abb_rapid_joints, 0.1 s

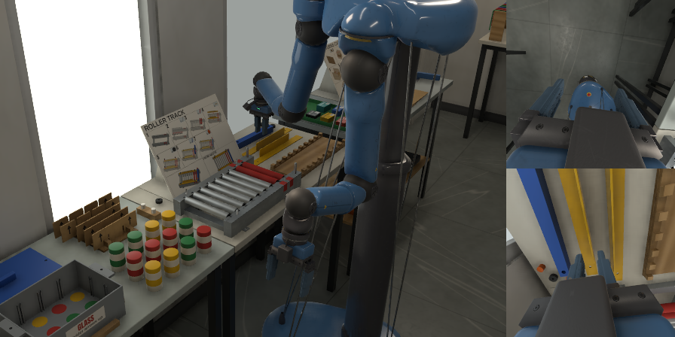R joints 82 17 80 0 -98 54, 141 -674 87, 0 0 -100, -69 73 0, 26. L joints 40 -15 127 0 -103 -1, 301 401 148, 13 11 -99, 64 -77 0, 94. Torso joints 777. Base. Camera 623 1502 1081, -18 -87 -47, -98 19 2
T_ROB_R: MoveAbsJ [82.4,17.3,80.3,0.1,-97.6,54.3], vmax, fine, tool0;
T_ROB_R: g_MoveTo 26.1;
T_ROB_L: MoveAbsJ [40.1,-14.7,127.2,0.1,-102.7,-0.5], vmax, fine, tool0;
T_ROB_L: g_MoveTo 94.0;
Set_torso [777.2];
Set_base [0.0,0.0,0.0];

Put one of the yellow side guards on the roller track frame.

T_ROB_R: MoveAbsJ [82.5,17.3,79.4,0.1,-96.8,54.3], vmax, fine, tool0;
Set_base [0.0,0.1,0.0];
